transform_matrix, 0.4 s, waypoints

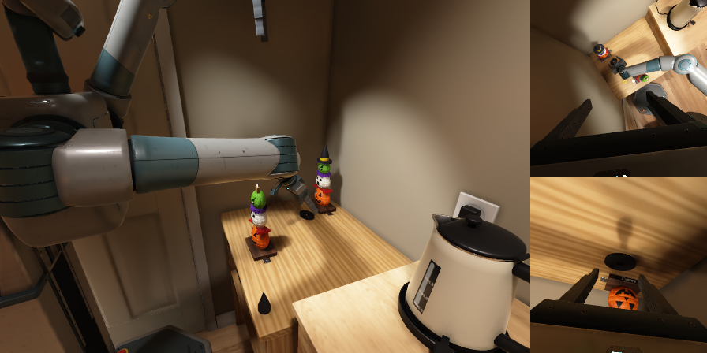R 779 125 50, 56 4 -83, -7 100 0, 92. L 612 181 713, 6 -3 -100, -48 -88 0, 128. Base. Camera 253 -659 577, 36 85 -38, 92 -40 -3
right matrix: -0.828 -0.075 0.556 0.779 -0.065 0.997 0.038 0.125 -0.557 -0.005 -0.830 0.050; gripper: 0.092
left matrix: 0.876 -0.479 0.062 0.612 -0.477 -0.878 -0.034 0.181 0.071 0.000 -0.997 0.713; gripper: 0.128
base: 0.000 0.000 0.000

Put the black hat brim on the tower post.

right matrix: -0.828 -0.075 0.556 0.779 -0.064 0.997 0.039 0.125 -0.558 -0.003 -0.830 0.018
left matrix: 0.876 -0.479 0.061 0.612 -0.477 -0.878 -0.033 0.181 0.069 0.000 -0.998 0.713
